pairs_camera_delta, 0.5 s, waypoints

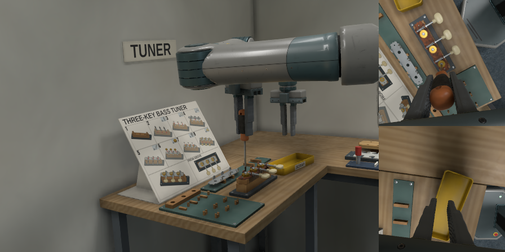R 388 25 1606, 7 98 18, 80 5 -59, 22. L 175 16 1310, 6 98 19, 54 13 -83, 33. Base. Camera 475, -6 -98 -19

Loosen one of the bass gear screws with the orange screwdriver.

R: position x=+0 y=+0 z=+0 | L: position x=-1 y=+0 z=-1 rotation rx=+4.4 ry=+69.6 rz=+13.0 grip=-10 | base forward=+0 left=+0 turn_left=+0.0
